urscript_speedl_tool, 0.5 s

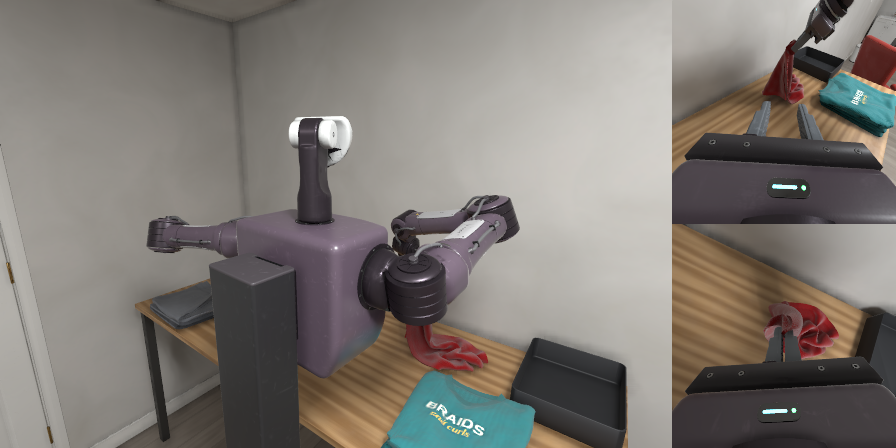R 271 489 1128, 28 81 51, 96 -19 -22, 3. L -37 464 1169, 94 34 -2, -2 0 -100, 39. Base. Camera 779, 0 24 97, 100 0 0

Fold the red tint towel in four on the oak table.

speedl(in_tool([0.031, 0.024, -0.055, -0.09, 0.01, -0.15]), a=5) # right
rq_move(255) # right
speedl(in_tool([0.023, -0.002, -0.002, 0.00, 0.05, 0.00]), a=5) # left
rq_move(166) # left
set_base([0.000, 0.000, 0.000])
